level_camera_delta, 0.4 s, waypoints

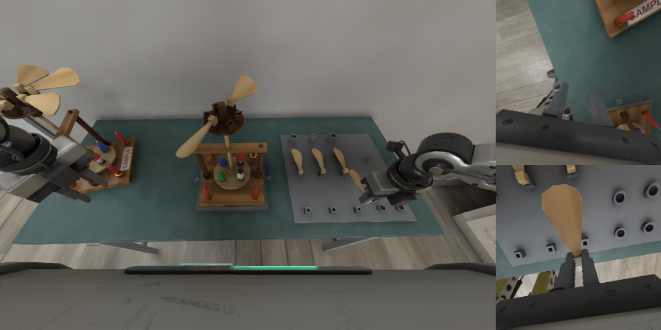R 335 438 171, 0 100 0, 100 0 5, 12. L -359 352 161, 0 100 0, 46 0 89, 34. Base. Head 0 57. Camera 1334, 0 84 55, 100 0 0

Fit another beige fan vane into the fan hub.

R420378518501485500488 L500500500 B500500500
